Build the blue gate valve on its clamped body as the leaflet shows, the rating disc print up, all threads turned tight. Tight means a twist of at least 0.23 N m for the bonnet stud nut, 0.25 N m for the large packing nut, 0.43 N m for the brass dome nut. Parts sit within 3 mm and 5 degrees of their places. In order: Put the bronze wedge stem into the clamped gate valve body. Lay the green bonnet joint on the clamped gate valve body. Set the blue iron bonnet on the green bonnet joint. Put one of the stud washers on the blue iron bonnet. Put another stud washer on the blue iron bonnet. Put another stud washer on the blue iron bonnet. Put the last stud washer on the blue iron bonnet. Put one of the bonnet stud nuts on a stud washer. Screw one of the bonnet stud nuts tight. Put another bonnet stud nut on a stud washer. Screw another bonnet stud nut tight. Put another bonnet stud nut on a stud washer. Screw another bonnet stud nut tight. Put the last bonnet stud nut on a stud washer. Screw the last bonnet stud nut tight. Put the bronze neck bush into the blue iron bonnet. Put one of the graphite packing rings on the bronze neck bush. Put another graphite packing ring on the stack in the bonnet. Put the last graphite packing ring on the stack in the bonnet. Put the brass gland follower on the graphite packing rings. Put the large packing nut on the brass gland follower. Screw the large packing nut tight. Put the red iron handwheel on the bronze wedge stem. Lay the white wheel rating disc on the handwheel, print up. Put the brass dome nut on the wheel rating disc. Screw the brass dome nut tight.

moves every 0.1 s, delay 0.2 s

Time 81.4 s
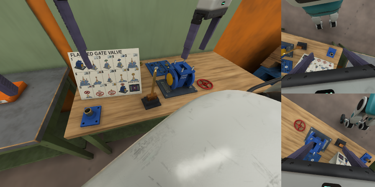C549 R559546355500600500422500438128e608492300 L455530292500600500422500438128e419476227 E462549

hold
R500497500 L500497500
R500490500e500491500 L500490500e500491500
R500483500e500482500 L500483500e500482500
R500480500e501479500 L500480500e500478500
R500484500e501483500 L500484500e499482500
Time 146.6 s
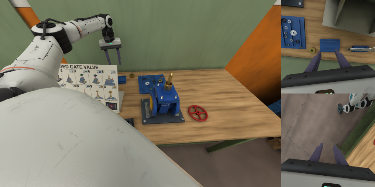C549 R665551199500600501455500589046e603490161 L451596410500600500405500469060e422527338 E540549

B500500433
B500500440
B500500449
R500500501 L499500500 B500500460
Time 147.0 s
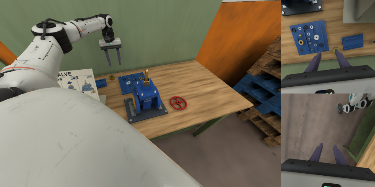C549 R665551199500600501455500589046e603490160 L451596410500600500405500469060e423527338 E540549

B500500472
R500500501 L498500500 B500500484
R500500502 L498500500
hold
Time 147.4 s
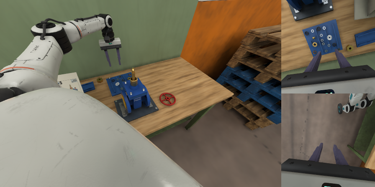C549 R665551199500600501455500589046e602490159 L451595410500600500405500469060e425527339 E540549

hold
hold
L500500500
hold
hold
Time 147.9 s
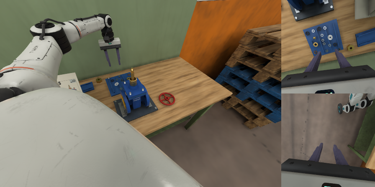C549 R665551199500600500455500589046e602490159 L451595410500600500405500469060e425527339 E540549

L503502498500504500497
L506504495500508500493
L510506493500512500500
L512508492500515500496
L514509491500517500500
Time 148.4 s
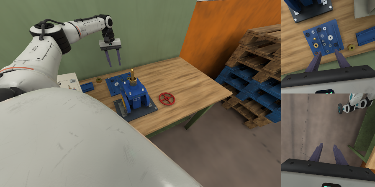C549 R665551199500600500455500589046e602490158 L452596409500600500403500474053e424528339 E540549

L515510490500518500495
L515510489500519500500
L515510489500519500495
L515510489500519499500
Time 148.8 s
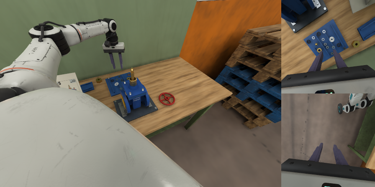C549 R665551199500600500455500589046e602490158 L458600405500600500400500499044e423529339 E540549

L515510489500519500495
L515510490500518500500
L515510490500518500500
Re500500500 L515510489499519500500e503499501
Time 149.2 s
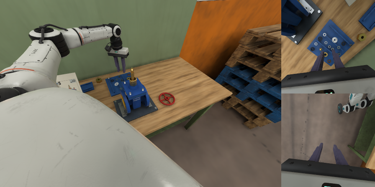C549 R665551199500600500455500589046e602490158 L464605401500600501404500528034e422531338 E540549

L515510489499519500500
L515509490500519500500
L515510490500519500497
L515510490500518499500
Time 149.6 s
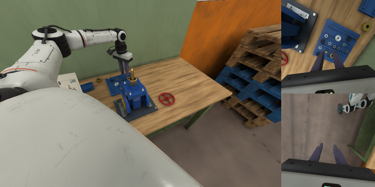C549 R665551199500600500455500589046e602490158 L471609396500600500416500554034e423531339 E540549

L515512490500518499500
L514519490500517500500
L512527491500515500500
L507529495500509500500
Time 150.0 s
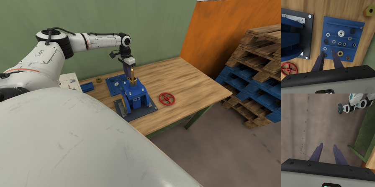C549 R665551199500600500455500589046e602490158 L478614392500600500434500575031e425533340 E540549

L502525499
L500514500
hold
hold
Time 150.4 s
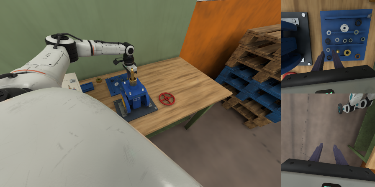C549 R665551199500600500455500589046e602490158 L481625389500600500446500584031e428537340 E540549

hold
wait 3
L499500500
hold
hold
